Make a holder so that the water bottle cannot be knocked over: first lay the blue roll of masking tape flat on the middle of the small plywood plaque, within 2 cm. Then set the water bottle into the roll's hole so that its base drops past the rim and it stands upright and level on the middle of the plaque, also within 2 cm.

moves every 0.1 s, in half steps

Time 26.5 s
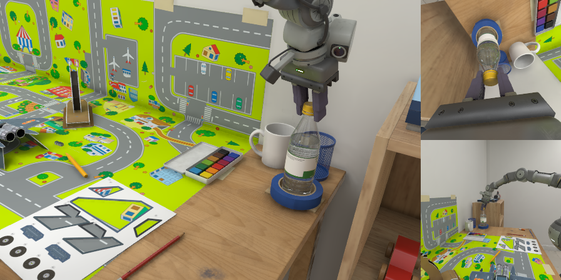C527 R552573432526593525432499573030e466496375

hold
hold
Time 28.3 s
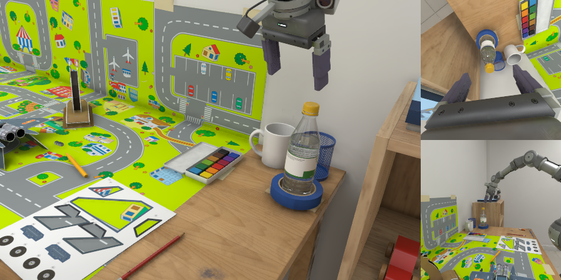C527 R539552422527593526432499573094e456469367

R480484488498500501500
hold
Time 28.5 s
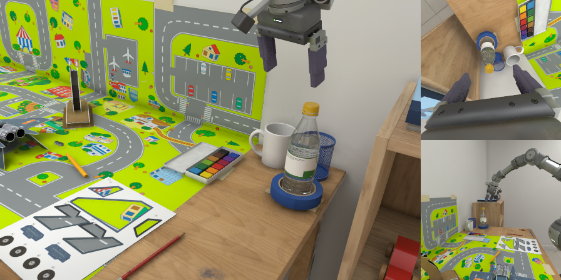C527 R538550421526593526432499573094e454466366

hold
hold
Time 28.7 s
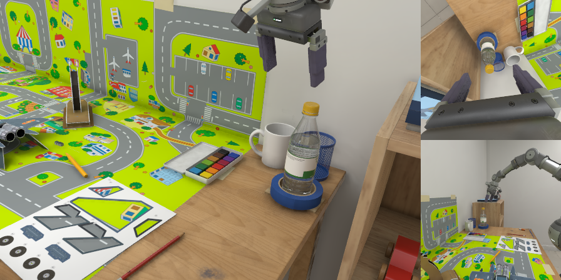C527 R538550421526593526432499573094e453466366

hold
hold
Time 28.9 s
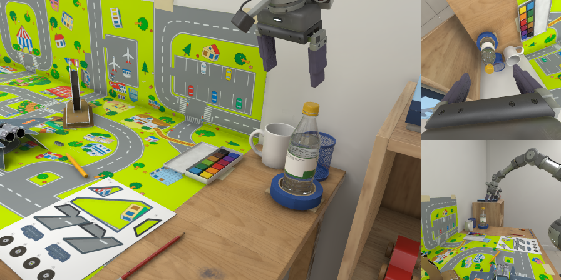C527 R538550421526593526432499573094e454466366

hold
hold
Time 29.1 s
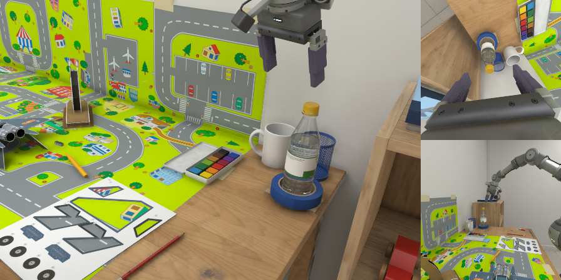C527 R538550421526593526432499573094e454466366

hold
hold
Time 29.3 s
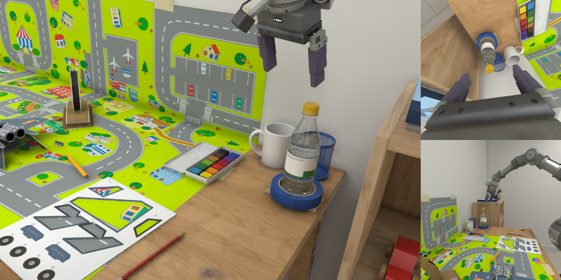C527 R538550421526593526432499573094e454466366

done
